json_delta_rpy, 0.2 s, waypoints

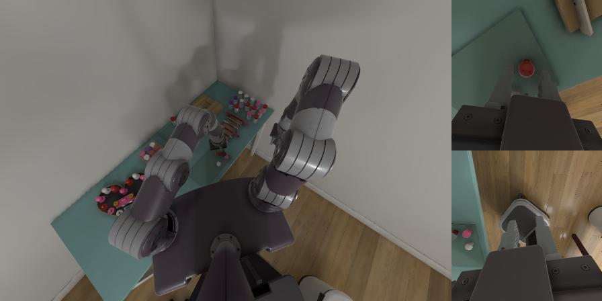R 297 -387 203, 0 0 -100, -65 -76 0, 28. L 412 -101 55, 0 0 -100, -11 -99 0, 40. Base. Head -17 63. Camera 2 -21 888, 43 -13 -89, -30 -95 0

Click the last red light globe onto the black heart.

{"right": {"position": {"x": 0.2, "y": -0.1, "z": -0.1}}, "left": {"position": {"x": 0.6, "y": 0.3, "z": -22.2}, "rotation": {"roll": -0.4, "pitch": 0.1, "yaw": 0.4}}}
